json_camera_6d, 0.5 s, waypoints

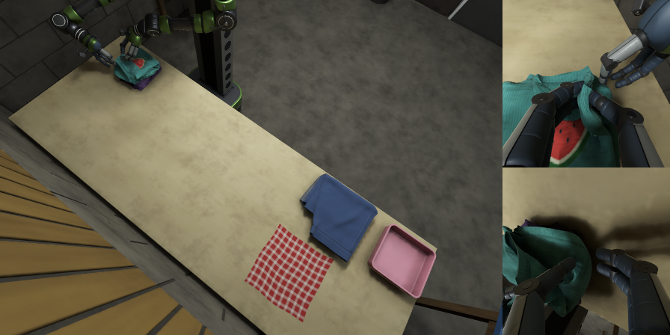R -733 -544 1272, 34 46 82, -84 -25 49, 28, tips 0 -23 146, 12 22 147, -12 22 147. L -644 -560 1233, -62 69 37, -67 -71 19, 0, tips 0 7 145, 12 -8 148, -12 -8 147. Base. Camera 1113, 8 -35 -93
{"right": {"position": [-0.733, -0.544, 1.272], "rotation": [-0.426, 0.855, -0.297, -0.838, -0.249, 0.486], "gripper": 0.028, "thumb": [0.000, -0.023, 0.146], "index": [0.012, 0.022, 0.147], "middle": [-0.012, 0.022, 0.147]}, "left": {"position": [-0.644, -0.560, 1.233], "rotation": [-0.396, 0.134, -0.908, -0.675, -0.714, 0.189], "gripper": 0.000, "thumb": [0.000, 0.007, 0.145], "index": [0.012, -0.008, 0.148], "middle": [-0.012, -0.008, 0.147]}, "base": [0.000, 0.000, 0.000]}

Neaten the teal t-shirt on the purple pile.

{"right": {"position": [-0.728, -0.537, 1.286], "rotation": [-0.425, 0.855, -0.298, -0.830, -0.236, 0.506], "gripper": 0.028, "thumb": [0.000, -0.023, 0.146], "index": [0.012, 0.022, 0.146], "middle": [-0.012, 0.022, 0.147]}, "left": {"position": [-0.644, -0.560, 1.233], "rotation": [-0.397, 0.134, -0.908, -0.674, -0.714, 0.189], "gripper": 0.000, "thumb": [0.000, -0.017, 0.131], "index": [0.012, 0.015, 0.136], "middle": [-0.012, 0.012, 0.137]}, "base": [0.000, 0.000, 0.000]}
